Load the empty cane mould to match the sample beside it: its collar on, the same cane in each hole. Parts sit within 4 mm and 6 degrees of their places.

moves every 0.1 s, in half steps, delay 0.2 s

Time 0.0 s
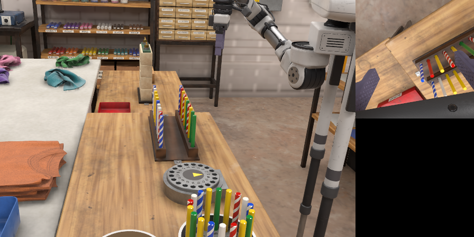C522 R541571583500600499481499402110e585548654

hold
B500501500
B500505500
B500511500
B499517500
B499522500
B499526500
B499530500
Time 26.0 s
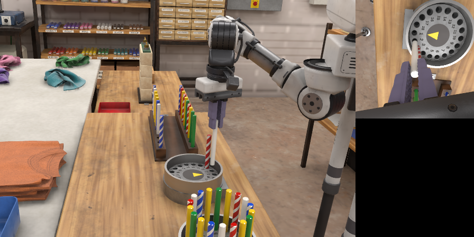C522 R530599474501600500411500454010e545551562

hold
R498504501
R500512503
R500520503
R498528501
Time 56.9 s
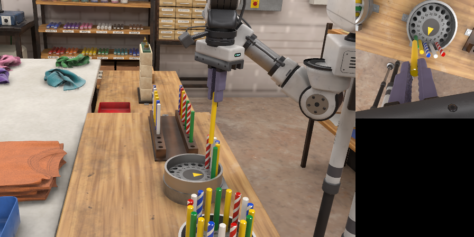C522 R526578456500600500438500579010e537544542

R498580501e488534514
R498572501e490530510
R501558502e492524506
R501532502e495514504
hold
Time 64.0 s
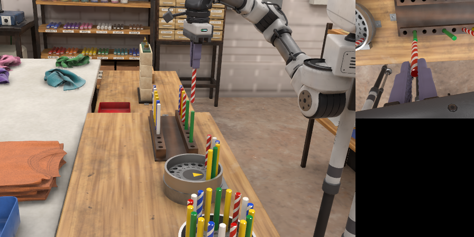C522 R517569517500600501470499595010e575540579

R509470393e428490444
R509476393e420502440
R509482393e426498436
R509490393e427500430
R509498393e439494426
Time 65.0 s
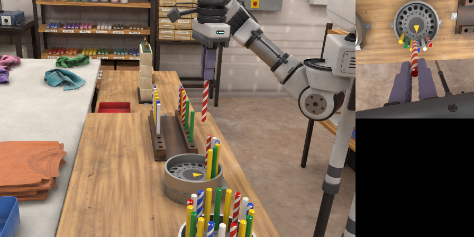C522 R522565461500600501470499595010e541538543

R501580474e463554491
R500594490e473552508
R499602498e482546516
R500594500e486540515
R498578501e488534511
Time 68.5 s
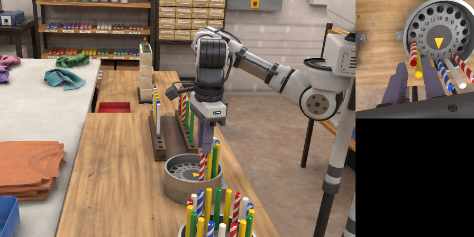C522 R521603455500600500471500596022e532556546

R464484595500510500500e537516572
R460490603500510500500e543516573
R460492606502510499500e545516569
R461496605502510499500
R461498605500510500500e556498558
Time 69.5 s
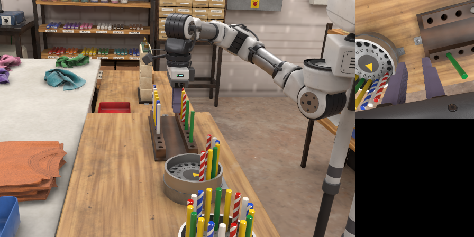C522 R502598506500600500489500599022e557560578

R462512602503510500500e534498522
R466516591501510502500e535486516
R473520573501510502500e524492512
R482526546500510500500
R492532519500508500500
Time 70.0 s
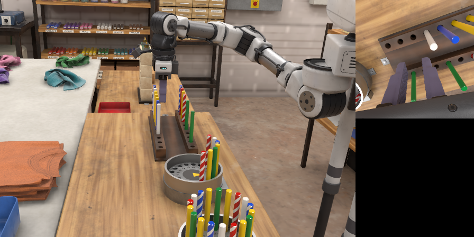C522 R492601533500600500499500600022e565560584

R498536504
R500538500501502502500
R500530500
R500516500
hold
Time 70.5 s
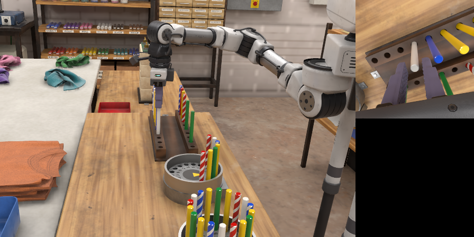C522 R490610537500600500504500600022e566564585

hold
R500498500500500500478
hold
hold
hold
R500496500
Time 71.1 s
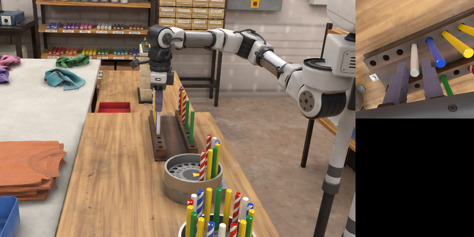C522 R490611537500600500504500600011e566564585

R500470500
R500442497
R502430493
R505432484
R513444458
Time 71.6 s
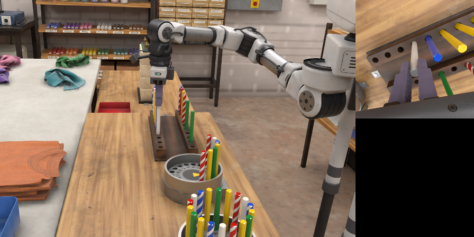C522 R490603536499600500504500600010e565559584

R521456429
R530470407
R534480396
R535486391
R534490389
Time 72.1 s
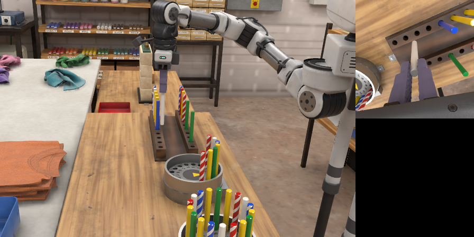C522 R495591520500600501504499600010e561551577

R535494391
R535496391e451498455
R535500391e440514450
R533504392e444504442
R533508392e450494435
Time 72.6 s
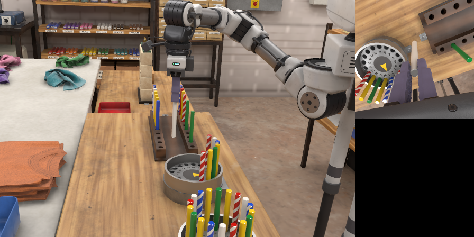C522 R506589488500600501504499600010e549548565

R535514391e442512431
R535522393e443518428
R531530401e454508429
R523536425e469504446
R514536452e479510466
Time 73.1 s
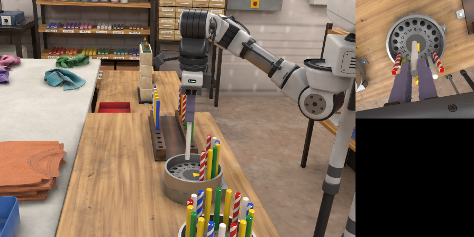C522 R514593462500600501504499600010e535549546

R506524478
hold
hold
hold
hold
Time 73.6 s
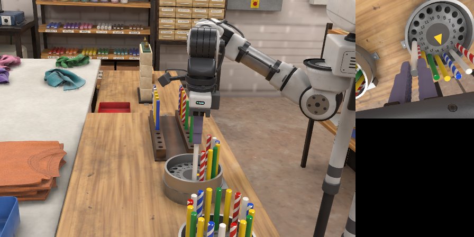C522 R517599453500600500504500600010e533551541

R498504501
R498510501
R498520501
R498528501
R500536500
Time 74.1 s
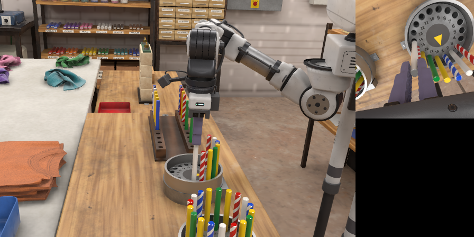C522 R517602453500600500504500600010e532552542

R500540500
R500538500
R500528500
R500516500
hold
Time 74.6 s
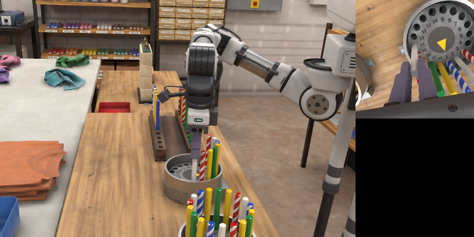C522 R517610453500600500504500600010e531555543

hold
R500502500500500500512
hold
hold
hold
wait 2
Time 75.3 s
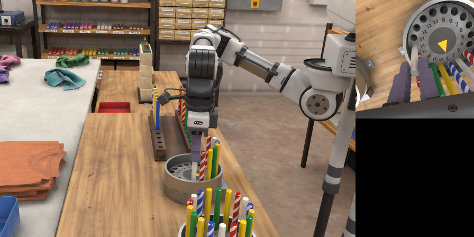C522 R517611453500600500504500600022e531556543

R500484500
R501458502
R500442513
R497444535500504500500
R496454564500506500500
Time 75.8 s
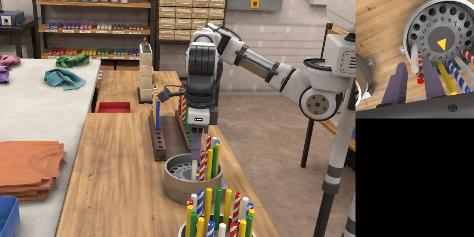C522 R517605454500600500504500600022e533552543

R494464592500506500500
R495474609502508499500e550508585
R494484615502508499500e555516586
R493490616502508499500e560520582
R493494616500508500500
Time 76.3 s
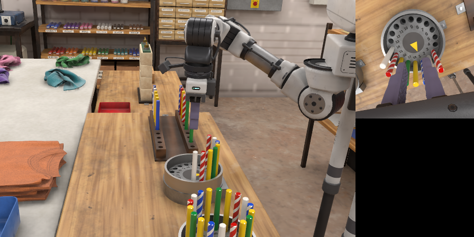C522 R516595475500600500510500600022e544552562

R494496615500508500500
R494500615502506499500
R494504615502506499500
R493504616502508499500e581500551
R493504616500508500500e583494543
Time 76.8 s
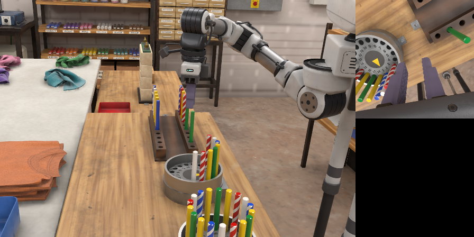C522 R513594506500600500516500599022e562559581

R494504615501508502500e573506537
R493506613502508499500e571502531
R493504613502508499500e569490521
R493502616500508500500e559498518
R493504616501508502500e549512518
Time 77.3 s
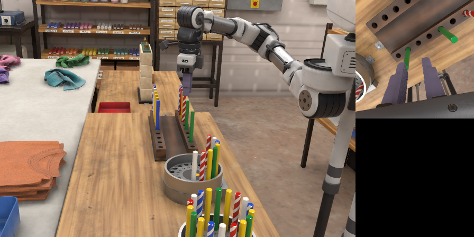C522 R511595537500600500523500597022e583558591

R493506613500508500500e539518515
R493508613502508499500e536502508
R494510615502508499500e537486502
R493510616501508502500e527492502
R494516605501508502500
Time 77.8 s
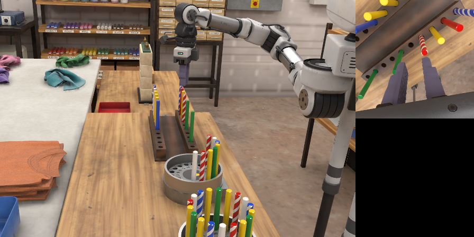C522 R509597568501600500530500595022e594559594

R494524588501508502500
R495534559500506500500
R497542530500506500500
R500546510
R500542503
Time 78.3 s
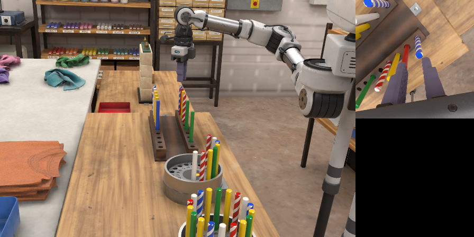C522 R508603590500600499537501593022e596563595

R500532500
hold
hold
hold
R497500500
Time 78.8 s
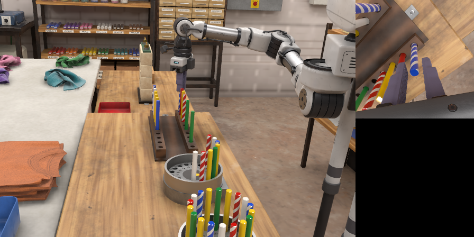C522 R508611591500600500538500593022e597566596

R496502501500500500478
hold
hold
hold
hold
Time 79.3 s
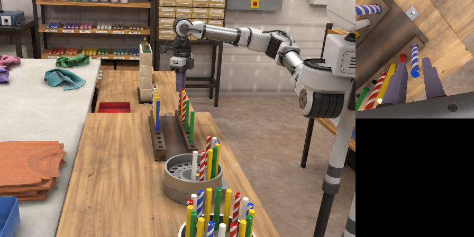C522 R507611591500600500538500593022e597566596

hold
R500496500
R500474500
R500446500
R500420500
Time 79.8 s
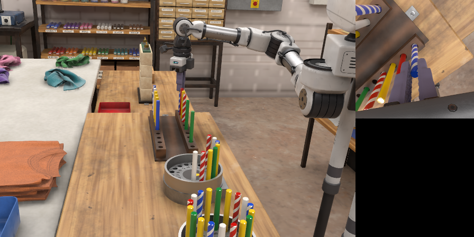C522 R507609591500600500538500593010e596565596

R500404500
R500396497
R499396496
R500402487
R501414474
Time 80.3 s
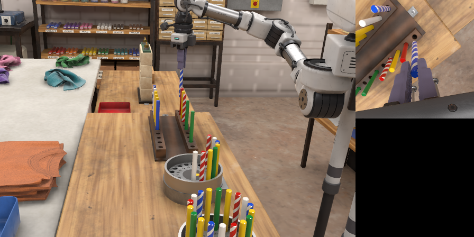C522 R507585591500600500538500593010e593553592

R502434446
R503452418
R503470398
R502486390500500500500
R503500388
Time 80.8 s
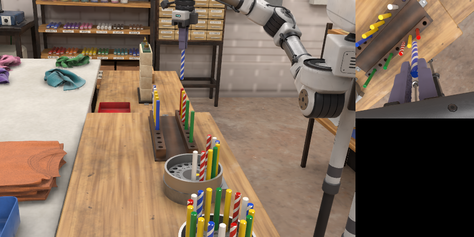C522 R508568574500600500538500593010e591543586

R503508388
R503516388
R503524388e464508495
R504528389500500500500e450520497
R502530390e450510487
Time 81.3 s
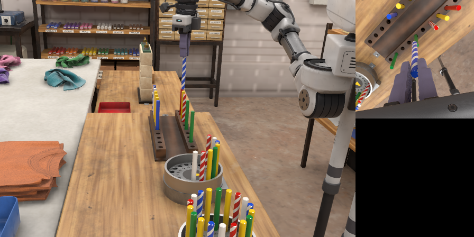C522 R509572541500600500538500593010e585540583

R503530388e444510482
R503530388e434516480
R503530388e437506473
R504530389e432510466
R504528389e424516460
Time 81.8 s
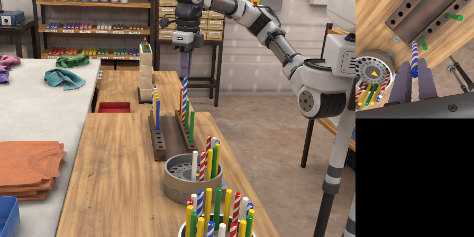C522 R510579514500600501538499593010e569543578

R501530389498500501500e425512451
R501530389e421520445
R503530388e423516438
R503530388e434504430
R504530389e434510422
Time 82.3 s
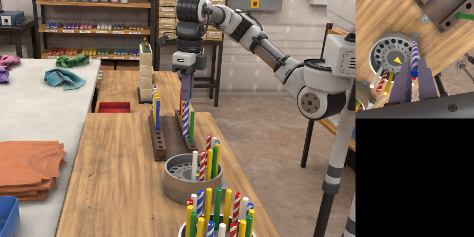C522 R511587484500600500538500593010e549547564

R503532392e431528422
R501536399e441524422
R502538423e461514439
R503534450
R500520477
